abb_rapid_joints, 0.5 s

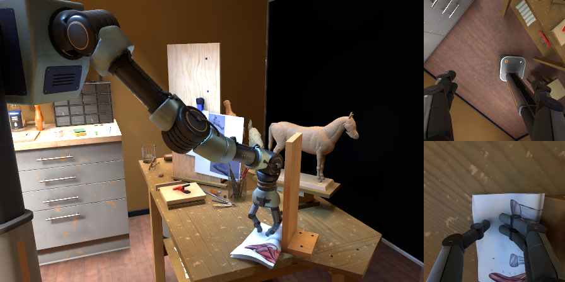R joints 10 39 48 44 -68 65, 387 -581 797, 1 2 -100, -4 -100 -2, 14, tips 0 -16 146, 12 16 146, -12 15 146. L joints 14 125 138 -55 76 -51, 312 329 1297, 0 0 -100, 0 -100 0, 126, tips 0 75 145, 12 -74 147, -12 -74 147. Torso joints 860. Camera -561 -846 1353, 87 42 -25, 43 -90 -1
T_ROB_R: MoveAbsJ [9.8,39.3,48.4,43.9,-68.1,64.6], vmax, fine, tool0;
T_ROB_R: g_MoveTo 13.9;
T_ROB_R: Set_thumb [0.0,-15.7,145.6];
T_ROB_R: Set_index [11.5,15.9,146.4];
T_ROB_R: Set_middle [-11.5,14.7,146.3];
T_ROB_L: MoveAbsJ [13.9,124.7,137.5,-55.4,75.9,-51.3], vmax, fine, tool0;
T_ROB_L: g_MoveTo 126.1;
T_ROB_L: Set_thumb [0.0,75.2,145.4];
T_ROB_L: Set_index [11.5,-74.1,146.5];
T_ROB_L: Set_middle [-11.5,-74.1,146.5];
Set_torso [859.8];

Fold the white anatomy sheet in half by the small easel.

T_ROB_R: MoveAbsJ [6.3,37.7,54.8,42.1,-69.0,69.5], vmax, fine, tool0;
T_ROB_R: g_MoveTo 19.6;
T_ROB_R: Set_thumb [0.0,-14.4,145.1];
T_ROB_R: Set_index [11.5,18.7,147.4];
T_ROB_R: Set_middle [-11.5,21.8,147.7];
T_ROB_L: MoveAbsJ [13.2,126.7,137.3,-54.3,74.3,-52.2], vmax, fine, tool0;
